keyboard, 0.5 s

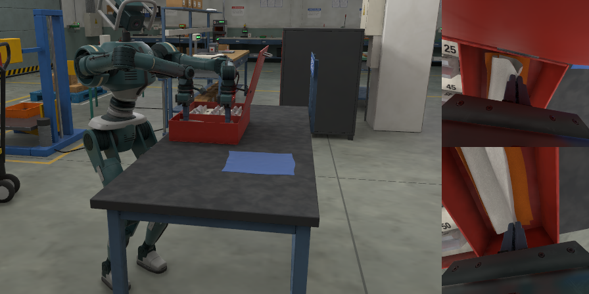R -150 417 1854, 0 100 0, -19 0 -98, 3. L 33 416 1823, 0 100 0, -19 0 -98, 3. Base. Camera 503, 0 28 96, 100 -1 0

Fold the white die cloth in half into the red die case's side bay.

R> a6 f30 s23 z3 L> a5 f30 s24 z3
